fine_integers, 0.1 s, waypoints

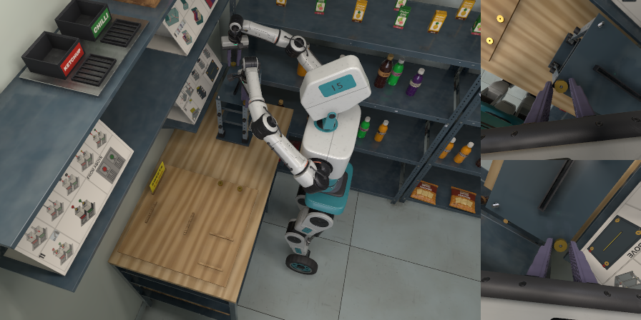R 603 -335 335, 9 -5 -99, 88 47 6, 35. L 461 -102 334, 9 -5 -99, 67 -73 10, 34. Base. Camera 77 1092 1727, 18 -52 -83, -95 -32 -1
60323,-33472,33526,15716,26020,103,3467,46056,-10190,33397,28475,11140,990,3444,0,0,0

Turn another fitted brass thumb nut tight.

60338,-33498,33496,3458,30279,-591,3467,46052,-10245,33330,21120,21874,415,3444,-1,-3,-3
